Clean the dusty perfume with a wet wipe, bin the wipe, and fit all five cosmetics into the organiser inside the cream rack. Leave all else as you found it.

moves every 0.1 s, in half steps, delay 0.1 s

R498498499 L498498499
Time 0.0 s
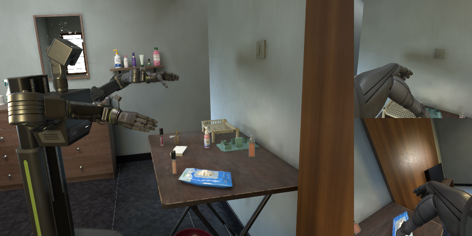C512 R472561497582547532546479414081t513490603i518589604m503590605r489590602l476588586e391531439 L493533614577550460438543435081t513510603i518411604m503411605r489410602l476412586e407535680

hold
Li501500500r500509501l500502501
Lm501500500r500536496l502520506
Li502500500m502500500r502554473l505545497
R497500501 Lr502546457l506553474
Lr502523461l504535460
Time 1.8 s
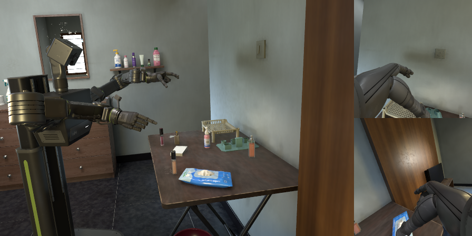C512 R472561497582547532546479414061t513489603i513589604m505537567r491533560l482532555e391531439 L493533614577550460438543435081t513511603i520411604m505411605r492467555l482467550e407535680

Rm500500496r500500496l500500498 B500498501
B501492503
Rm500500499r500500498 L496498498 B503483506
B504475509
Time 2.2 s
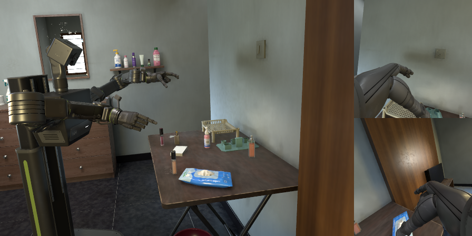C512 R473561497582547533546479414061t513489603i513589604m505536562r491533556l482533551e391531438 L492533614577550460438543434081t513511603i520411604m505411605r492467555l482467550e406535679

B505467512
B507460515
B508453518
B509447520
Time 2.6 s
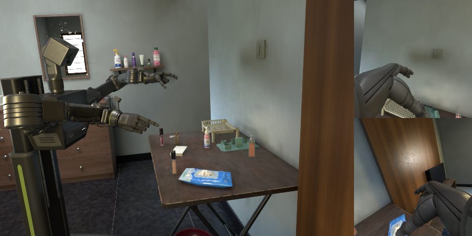C512 R475561486581547536549479416061t513489603i513589604m505536562r491533556l482533550e396532425 L491533604578550463440543432081t513511603i520411604m505411605r492467555l482467550e402534667

B510442522
L497498496 B511438523
B511435524
B511432525
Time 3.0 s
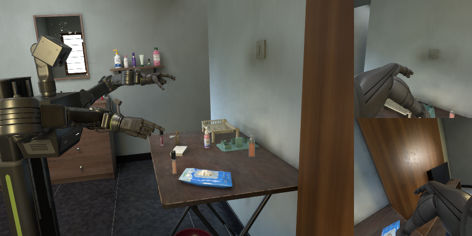C512 R480561470578547541555479419061t513489603i513589604m505536562r491533556l482533550e405531403 L488533588581550468445543428081t513511603i520411604m505411605r492467555l482467550e396535645

B512431526
B512430526
B512431526
B511433525
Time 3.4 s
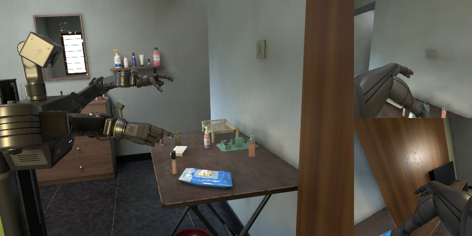C512 R488561449575547547561479424061t513489603i513589604m505536562r491533556l482533550e419531378 L487533568583550474451543424081t513511603i520411604m505411605r492467555l482467550e390535618

B511436524
B510439523
B510444521
B509450519
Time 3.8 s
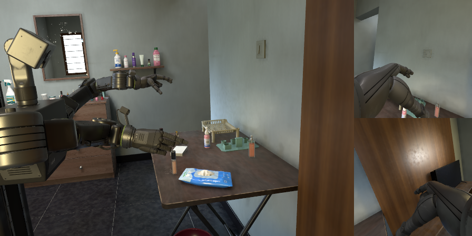C512 R497561431571547552566479428061t513489603i513589604m505536562r491533556l482533550e433531354 L487533549584550481456543421081t513511603i520411604m505411605r492467555l482467550e387535592

B507456516
B506462514
B505470511
B503478508
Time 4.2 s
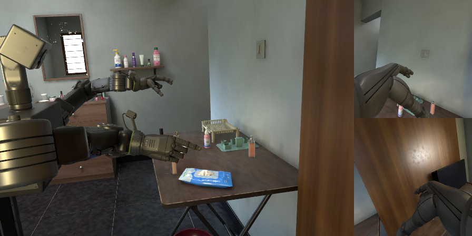C512 R504561418568547556570479432061t513489603i513589604m505536562r491533556l482533550e444531339 L488533536585550485460543419081t513511603i520411604m505411605r492467555l482467550e386535574

B502487505
B501495502
hold
hold
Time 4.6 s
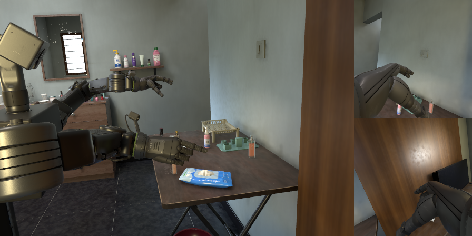C512 R507561414567547557571479433061t513489603i513589604m505536562r491533556l482533550e448531334 L488533531586550486462543418081t513511603i520411604m505411605r492467555l482467550e385535568

hold
hold
hold
R497502501501500503500
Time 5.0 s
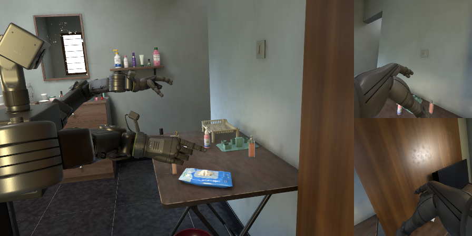C512 R506561415568547557571479433061t513489603i513589604m505536562r491533556l482533550e447531334 L488533532586550486462543418081t513511603i520411604m505411605r492467555l482467550e385535568

R497508505505500507500
R499520511510498516500
R499534515514498525500
R497546523522498536500e511498513
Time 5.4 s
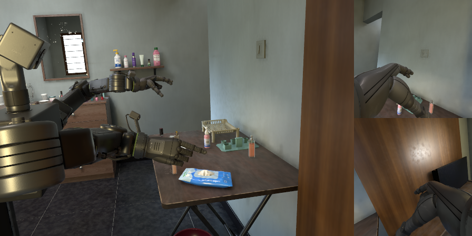C512 R506563416565548558572484433061t513489603i513589604m505536562r491533556l482533550e448532334 L488533532586550486462543418081t513511603i520411604m505411605r492467555l482467550e385535568

R492554532529500544500e516494517
R486560540537502555500e518494518
R478564547544504563500e519498521
R471564557552508574500e521498524
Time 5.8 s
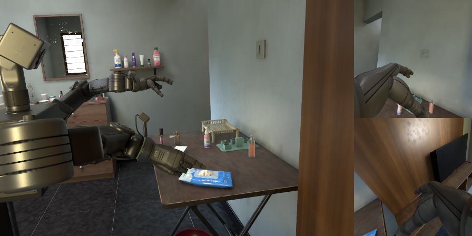C512 R505572421552553567573514433061t513489603i513589604m505536562r491533556l482533550e451531337 L488533532586550486462543418081t513511603i520411604m505411605r492467555l482467550e385535568

R463558567560514580500e525504526
R455546578567522589500e527502530
R450530589572530596500e528504533
R451510599577538603500e529504535
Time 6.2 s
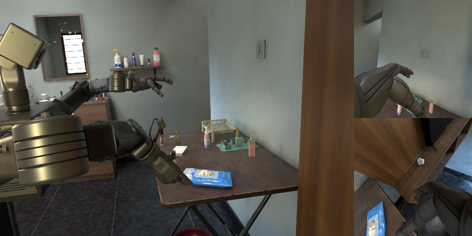C512 R499583434533547582547567443061t513489603i513589604m505536562r491533556l482533550e455531342 L488533532586550486462543418081t513511603i520411604m505411605r492467555l482467550e385535568

R458490604584546608500e528508537
R471466609587556615500e529508540
R489448609587564619500e530512542
R510430607587572624500e531516545
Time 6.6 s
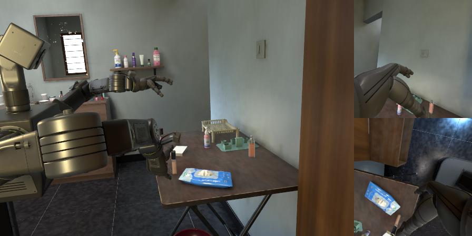C512 R491582453534524591478596483061t513489603i513589604m505536562r491533556l482533550e460532349 L488533532586550486462543418081t513511603i520411604m505411605r492467555l482467550e385535568

R533424598585578627500e530524542
R558422584584582629500e529528544
R580430568581584632500e527530543
R596444550576588632500
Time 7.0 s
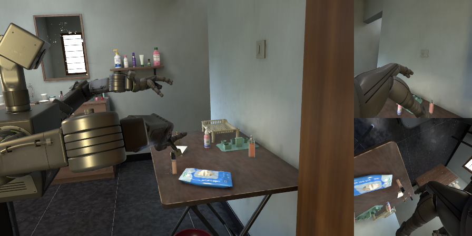C512 R497570471561517577426546549061t513489603i513589604m505536562r491533556l482533550e465534357 L488533532586550486462543418081t513511603i520411604m505411605r492467555l482467550e385535568

R606466534572588632500
R605488518566588629500
R601512505561588626500e520532544
R589532494555586621500e516528542
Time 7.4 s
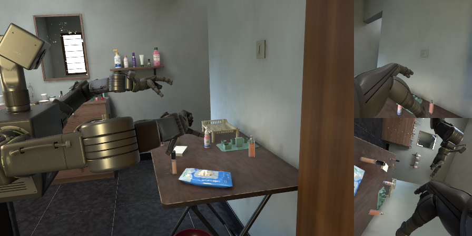C512 R516563478572546552463462585061t513489603i513589604m505536562r491533556l482533550e470538365 L488533532586550486462543418081t513511603i520411604m505411605r492467555l482467550e385535568

R572552487548582617500e516534542
R552564486540576611500
R534570486534570603500
R515570488527564595500
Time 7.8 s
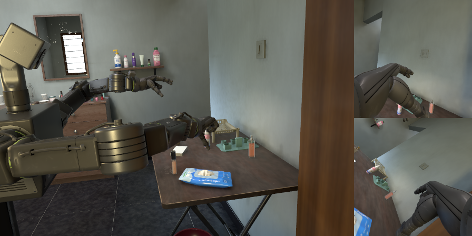C512 R529572476547579540544440567061t513489603i513589604m505536562r491533556l482533550e472543373 L488533532586550486462543418081t513511603i520411604m505411605r492467555l482467550e385535568

R501568489521558585500
R488560492517550576500
R483552494512542565500
R479542496508532554500
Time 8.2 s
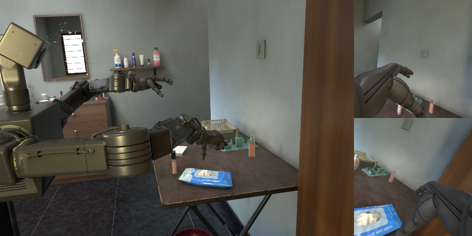C512 R530585475514590542590471534061t513489603i513589604m505536562r491533556l482533550e474547378 L488533532586550486462543418081t513511603i520411604m505411605r492467555l482467550e385535568

R481532497506524541500
R485520499503518529500
R489510499502510517500
hold
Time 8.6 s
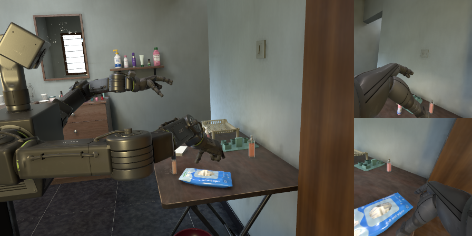C512 R526592474495589545599497516061t513489603i513589604m505536562r491533556l482533550e474549381 L488533532586550486462543418081t513511603i520411604m505411605r492467555l482467550e385535568

R497500496
hold
hold
hold
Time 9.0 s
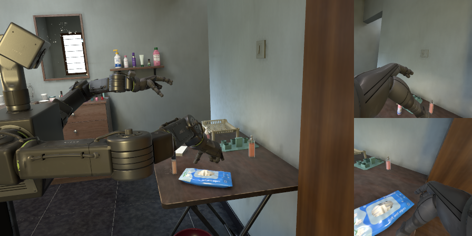C512 R526593474493589545599500515061t513489603i513589604m505536562r491533556l482533550e474550381 L488533532586550486462543418081t513511603i520411604m505411605r492467555l482467550e385535568

hold
hold
R497498496
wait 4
Le508514502
Re500492504 Le514526503
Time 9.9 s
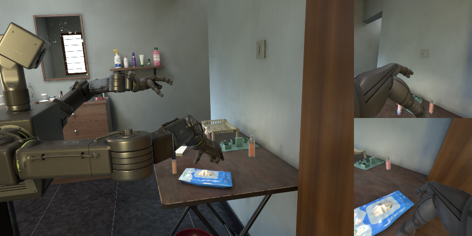C512 R526593474493589545599500515061t513489603i513589604m505536562r491533556l482533550e474550381 L488533532586550486462543418081t513511603i520411604m505411605r492467555l482467550e385535568

Le515536506
Le516534504
Le514530503
Le514530503
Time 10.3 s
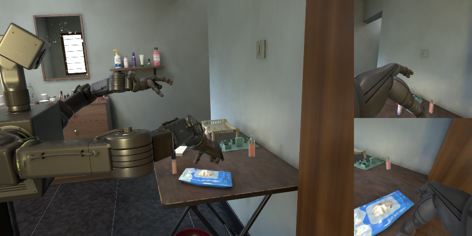C512 R526593474493589545599500515061t513489603i513589604m505536562r491533556l482533550e474549381 L488533532585550486462543418081t513511603i520411604m505411605r492467555l482467550e387540568

Le515528501
Le515528501
Le514532503
Le518532500
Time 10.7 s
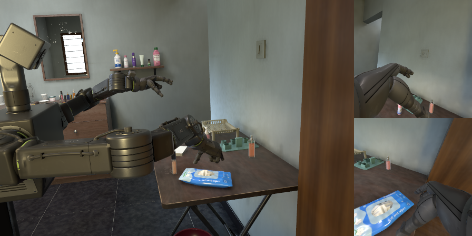C512 R526593474493589545599500515061t513489603i513589604m505536562r491533556l482533550e474549381 L488533532585550486462543418081t513511603i520411604m505411605r492467555l482467550e390545569

Le521534499
Re501500503 Le521538498
Re501500503 Le522540496
hold
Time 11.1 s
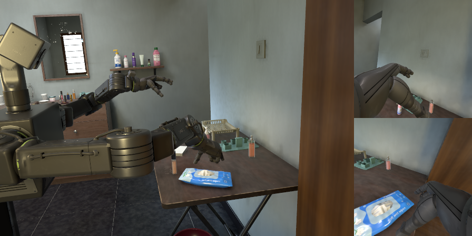C512 R526593474493589545599500515061t513489603i513589604m505536562r491533556l482533550e474548381 L488533532585550486462543418081t513511603i520411604m505411605r492467555l482467550e393551569

R496498498
hold
hold
R499498497
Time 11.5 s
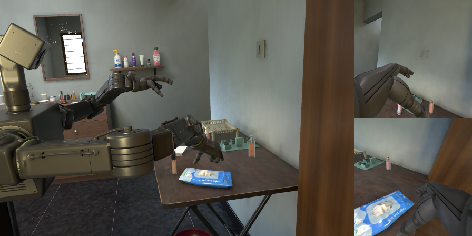C512 R525593474493589545599500515061t513489603i513589604m505536562r491533556l482533550e474548381 L488533532586550486462543418081t513511603i520411604m505411605r492467555l482467550e394554568

hold
R498502504t500505501i500496501 L505506496499506502500
R495512518503500499500t500510501i500490501 L516524490499518506500
R492526534506498501500t500511501i500488501 L530542486497528510500
R490540549510496503500t500513500i500486500 L539556482496538512500
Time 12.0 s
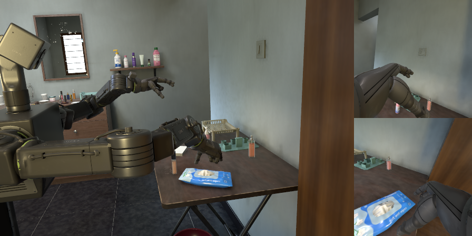C512 R525594476493589546599500515050t513496604i513582605m505536562r491533556l482533550e474549382 L490536531583552481456542421081t513511603i520411604m505411605r492467555l482467550e393554569

R490548558511496501500t500512500i500487500 L544562480495542513500
R489554560509496500500t500512500i500487500 L545564478497544514500
R490554551507498499500t500513500i500487500 L545564478497544514500
R491548538t500511500i500495500 L546564476494544515500
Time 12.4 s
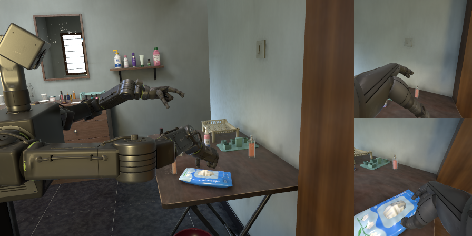C512 R524603487491586550598500518028t513510604i513566605m505536562r491533556l482533550e475555390 L498547527571558460434535434081t513511603i520411604m505411605r492467555l482467550e392556569

R494534524t500508500i500495500 L546564476494544515500
R495516513t500501500i500495500r500500499 L548564477495544513500
R496506503t501513497i502481496m500500498r500500498l501500498 L548564477495544513500
Rt500500499i500499500m500501500r500501500l501500500 L548564477495544513500
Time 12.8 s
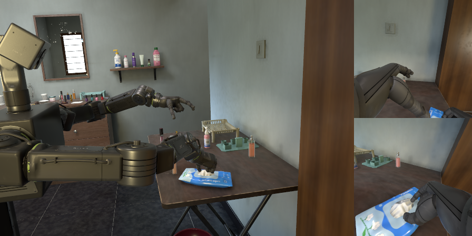C512 R523609491491585552598500518016t513519605i513558605m505536562r491533556l482533550e474560395 L506559523551562441415526454081t513511603i520411604m505411605r492467555l482467550e396560568

Rt499500500i499503500m500500501 L549564476495544513500
Rt499495501l500500501 L550564476497544514500
L549566476497544514500
L550566474497544514500
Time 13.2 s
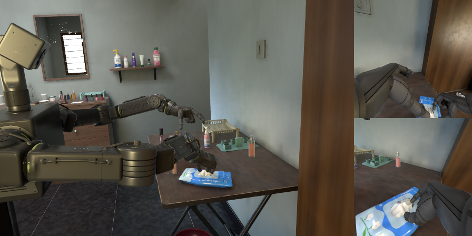C512 R523609491491585552598500518014t512520604i513558605m505536563r491534556l482533550e474561395 L515572519527564428404516478081t513511603i520411604m505411605r492467555l482467550e407564564

L547574470495542513500
L543590468496538512500
L534608466497532510500
L518620464499520506500
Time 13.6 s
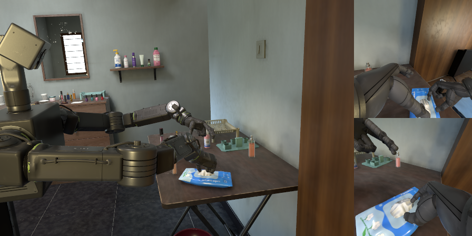C512 R523609491491585552598500517015t512520604i513558605m505536563r491534556l482533550e474560395 L522586514502563422400508504081t513511603i520411604m505411605r492467555l482467550e423572554

L506618467
L499606472e508542472
L497578480
L497544487
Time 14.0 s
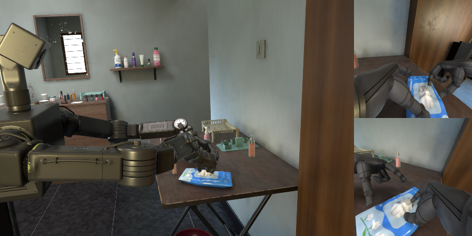C512 R523609491491585552598500518015t512520604i513558605m505536563r491534556l482533550e474560395 L524607508495562422401506510081t513511603i520411604m505411605r492467555l482467550e428580545

hold
hold
hold
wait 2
L497496496
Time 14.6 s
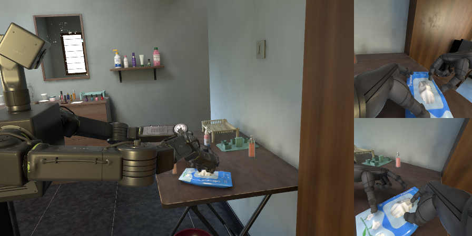C512 R523609491491585552598500518015t512520604i513558605m505536563r491534556l482533550e474560395 L524611507496563422401506510081t513511603i520411604m505411605r492467555l482467550e428582544

L496494495
hold
hold
hold
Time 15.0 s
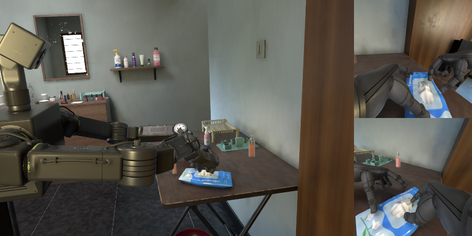C512 R523609491491585552598500518015t512520604i513558605m505536563r491534556l482533550e474560395 L524610507496563422401506510081t513511603i520411604m505411605r492467555l482467550e428582545

R496514507 L498510483
R495530518 L498522470
R493544526 L495532457
R492548528 L497534453
R492546528e489524539 L495534453
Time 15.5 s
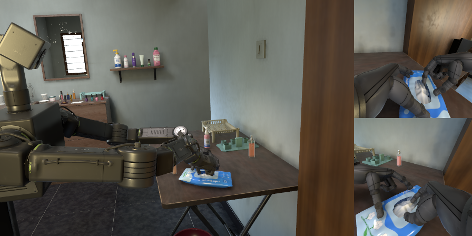C512 R522613494491585552598500518015t512520604i513558605m505536563r491534556l482533550e473563399 L524613503496563422401506510081t513511603i520411604m505411605r492467555l482467550e428584543

R492542525 L495530457
R494528515 L495520470
L497508485
hold
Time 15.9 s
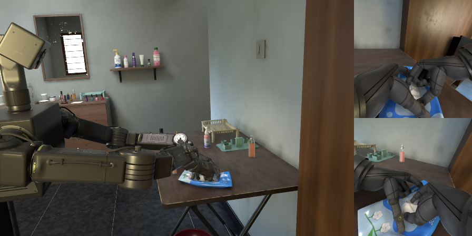C512 R522621499491585552598500518015t512520604i513558605m505536563r491534556l482533550e471567404 L523619496496563422401506510081t513511603i520411604m505411605r492467555l482467550e428588541

hold
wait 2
Rt500500501
Rt500504500i500496500
hold
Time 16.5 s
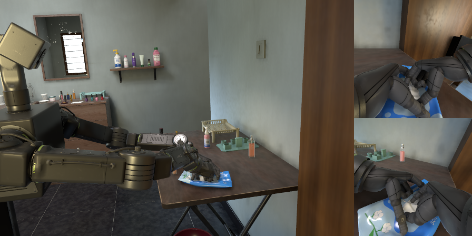C512 R521621499491585552598500518015t513520604i513558605m505536563r491534556l482533550e471567405 L523619496496563422401506510081t513511603i520411604m505411605r492467555l482467550e428588541

Rt500505500
Rt499505500i500496500
Ri500496500
Rt499505500
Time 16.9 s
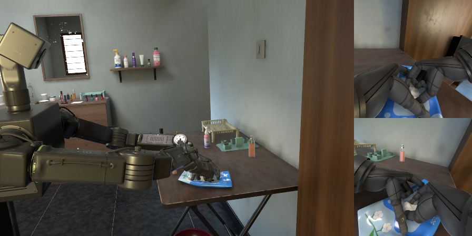C512 R521621499491585552598500518009t513524605i513554605m505536563r491534556l482533550e471567405 L523619496496563422401506510081t513511603i520411604m505411605r492467555l482467550e428588541

Rt499505500i500496500
Rt499506499i500496500
Rt499506499i501496500
Rt499506499i501495500
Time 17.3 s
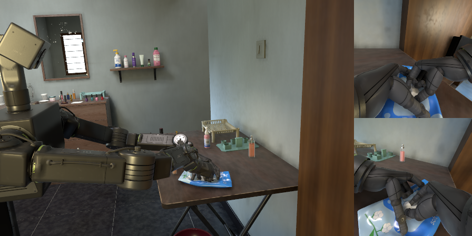C512 R521621499491585552598500518002t514528605i513550605m505536563r491534556l482533550e471567405 L523619496496563422401506510081t513511603i520411604m505411605r492467555l482467550e428588541

Ri501495500
Rt499504500i500495500
Rt499504500i500495499
Rt499504500i501494499
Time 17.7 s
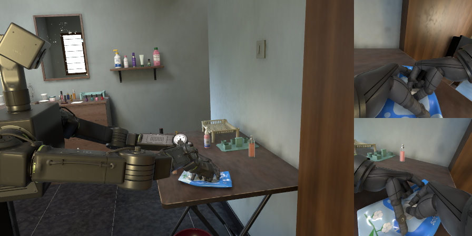C512 R521621499491585552598500518000t514532605i514545606m505536563r491534556l482533550e471568405 L523619496496563422401506510081t513511603i520411604m505411605r492467555l482467550e428588541

Rt499506500i501494498
hold
Rt499506499i500497499
Rt499508497i501492498m500500498r500500498l500500499
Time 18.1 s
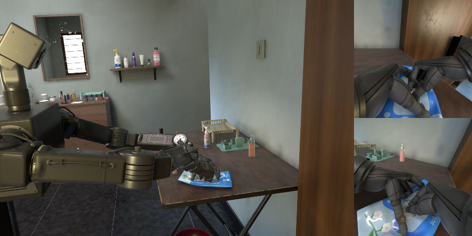C512 R521621499491585552598500518000t514533606i514545606m505536563r491534556l482533550e471567405 L523619496496563422401506510081t513511603i520411604m505411605r492467555l482467550e428588541

Rm500500497l500500498
Rr500500497
Rm500500497l501500498
Rr500500498l501500498
Rm500500498r500500498
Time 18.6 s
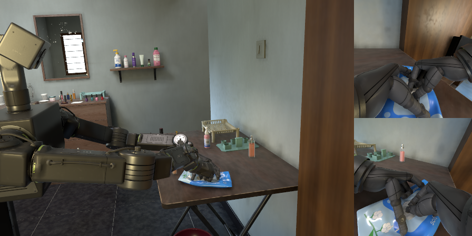C512 R521621499491585552598500518000t514533606i514544606m505536559r492534553l482533548e471567405 L523619496496563422401506510081t513511603i520411604m505411605r492467555l482467550e428588541

Rl500501499
Rr500501499l500501499
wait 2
R498480495
R500462491
R501444489
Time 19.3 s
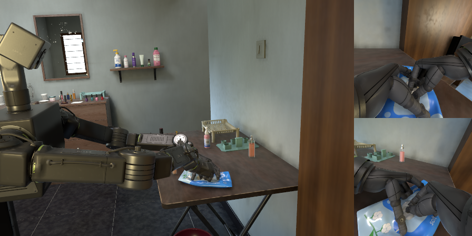C512 R522620499491585552598500517000t514533606i514544606m505536558r492535551l482534546e472567404 L523620496496563422401506510081t513511603i520411604m505411605r492467555l482467550e428588541

R499438488
R499436488e506466483
R499436488502498501500e507464486
R500436487e507464486
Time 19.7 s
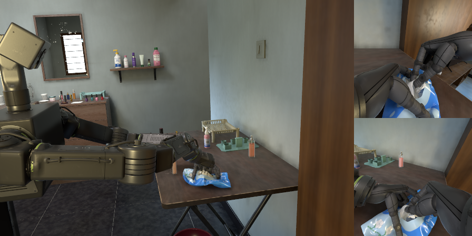C512 R522609497491585552598500517000t514533606i514544606m505536558r492535551l482534546e473562401 L523619496496563422401506510081t513511603i520411604m505411605r492467555l482467550e428588541

R500436487e506466485
R500432487502500501500e505468487
R501428485504500502500e503466481 Le505494496
R499428484506500501500
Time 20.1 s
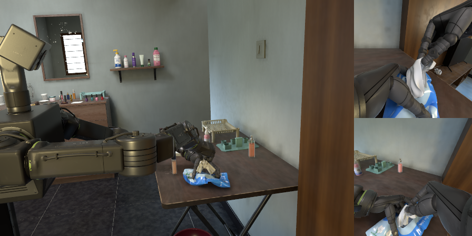C512 R522597495491585553598500518000t514533606i514545606m505536558r492535551l482534546e474555398 L523620496496563422401506510081t513511603i520411604m505411605r492467555l482467550e428588541

R498432486
R499456488
hold
R499492497
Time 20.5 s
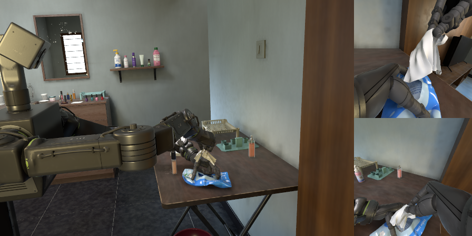C512 R522587493490583555598500518000t514533606i514545606m505536558r492535551l482534546e474550394 L523619495496563422401506510081t513511603i520411604m505411605r492467555l482467550e428587541

hold
hold
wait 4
L499474515t500499500i500503501m500501500
L499448533t500494501i500509501m500507500
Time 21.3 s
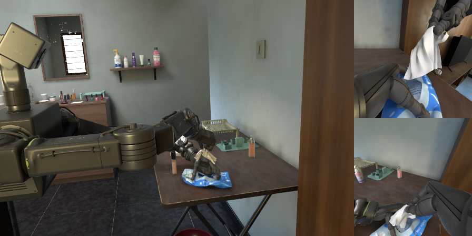C512 R523587493490583555598500518000t514533606i514545606m505536558r492535551l482534546e475550394 L523619496496563422401506510081t513511603i520411604m505411605r492467555l482467550e428587541

L497430555502496501500t500489501i500514501m500512500
L491430570503490504500t500485501i500512500m500512500
L479444588508478506500t500487500i500510500m500512500
L468462601511466510500t500495500i500504500m500505500
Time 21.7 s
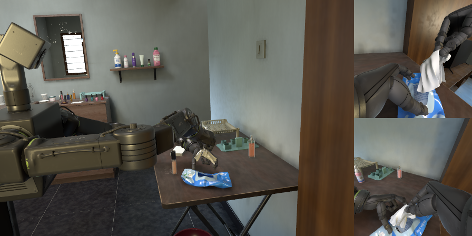C512 R523587493490583555598500518000t514533606i514545606m505536558r492535551l482534546e475550394 L523609504498563423400505507065t513500605i520424605m505421605r492467555l482467550e426582546

L461474606512460511500t500495500i500504500m500505500e435454565
L458478607511458513500t500491500i500503500m500503500
L460478608513458514500t501476497i499510499m500510498r500499498l501500498
L460478608513458514500t500497500i500502500m500502500r500499500l501500500
